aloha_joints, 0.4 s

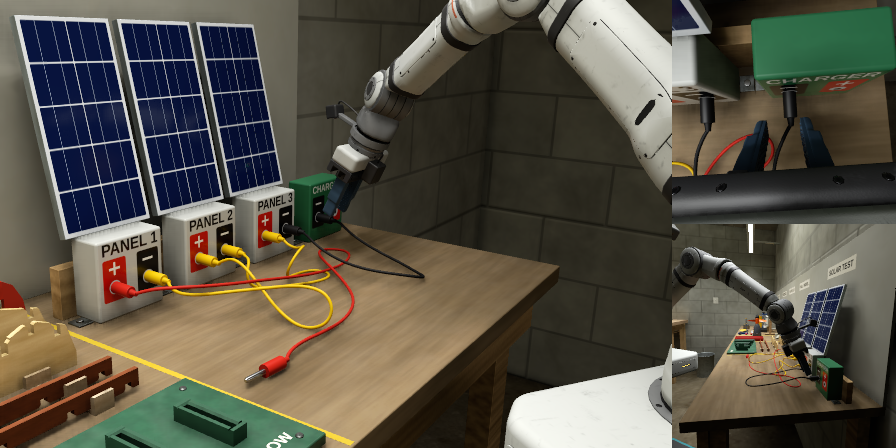R joints -5 47 75 21 37 -45, 789 107 75, 35 25 -90, 57 -82 -1, 32. Torso joints 430. Camera -330 595 375, 88 -39 -26, -39 -92 3
[-0.079, 0.828, 1.309, 0.372, 0.653, -0.778, 0.29, 0.430]

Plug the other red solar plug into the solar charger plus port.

[-0.133, 0.653, 1.588, 0.511, 0.643, -1.119, 0.29, 0.430]
